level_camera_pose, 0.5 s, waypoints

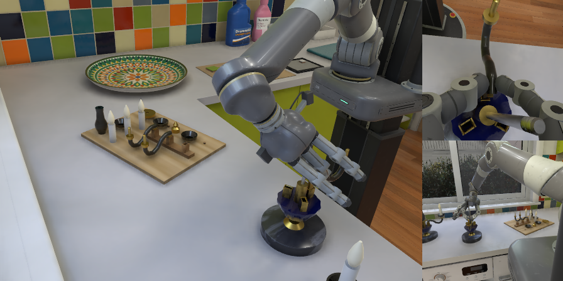R 248 441 655, 66 73 18, 47 -21 -86, 5, tips 0 -16 175, 30 94 176, 0 12 178, -30 104 173. Camera 609, 3 50 86, 100 -5 0
R562610414566573518547479414005t500500500i500500500m500500500r500500500

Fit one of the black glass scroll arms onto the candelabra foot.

R562613414566573518547479414000t500522489m500466480r500504497
